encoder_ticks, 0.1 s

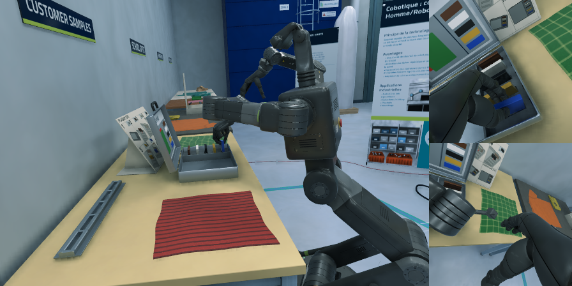R joints -9 110 59 130 -79 85 -124, 361 -272 1093, 0 0 -100, 100 0 0, 96, tips 15 -12 123, 21 106 124, 4 106 125, -13 107 122, -28 104 102. L joints 102 -11 -95 81 62 -101 125, 488 -133 879, 6 -9 -99, -83 -56 0, 7, tips 16 -34 124, 24 -56 125, 7 -57 125, -10 -42 56, -22 -41 51. Torso joints 203. Base. Camera -142 1075 1245, 47 -84 -26, -88 -47 -7
1951,3302,2714,3527,1153,3016,641,96,15,-12,123,21,106,124,4,106,125,-13,107,122,-28,104,102,3211,1927,962,2970,2749,897,3475,7,16,-34,124,24,-56,125,7,-57,125,-10,-42,56,-22,-41,51,203,0,0,2048

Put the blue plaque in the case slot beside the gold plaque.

1951,3302,2714,3527,1153,3015,641,96,15,-12,123,21,106,124,4,106,125,-13,107,122,-28,104,102,3199,1968,960,3047,2705,922,3544,0,18,-48,120,22,-49,123,6,-50,122,-10,-43,56,-21,-41,51,202,0,0,2048
